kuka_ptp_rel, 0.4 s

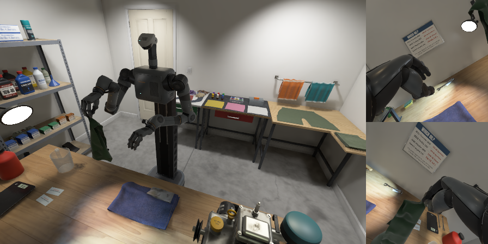R joints 25 21 -25 133 1 -97 36, 539 -117 485, 34 3 -94, 94 5 34, 0, tips 17 51 119, 24 56 124, 6 57 126, -13 50 121. L joints -18 14 -27 127 -28 -35 41, 516 138 330, 61 -16 -78, -79 -1 -62, 30, tips 17 -24 124, 26 -70 125, 6 -70 124, -15 -70 121. Torso joints 855. Base. Camera 1103 692 924, -80 -34 -49, -40 92 2

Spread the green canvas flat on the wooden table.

R: PTP_REL {A1 -0.31, A2 0.06, A3 -0.21, A4 1.24, A5 -0.37, A6 -0.70, A7 0.10}
L: PTP_REL {A1 -1.01, A2 0.03, A3 -0.26, A4 0.98, A5 -0.59, A6 0.21, A7 0.00}
SET_base({forward -0.2, left 0.0, turn_left -0.02})
